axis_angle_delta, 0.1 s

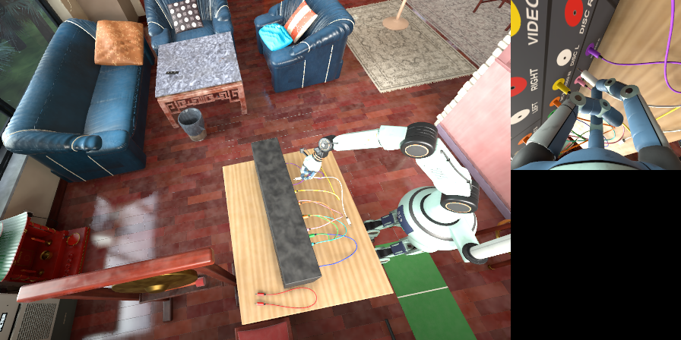R 597 -240 149, 45 17 -88, -89 -3 -46, 13, tips 0 28 99, 7 5 146, -6 5 146. Base. Camera 785 353 1254, 5 -51 -86, -99 6 -9

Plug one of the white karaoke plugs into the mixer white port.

position: 0.9 0.2 -0.3; rotation: -0.05 -0.92 0.39 1.0; gripper: 1.4; thumb: 0.0 0.0 0.0; index: -1.5 -0.1 -0.8; middle: 1.4 -0.1 -0.7
base: 0.0 0.0 0.0
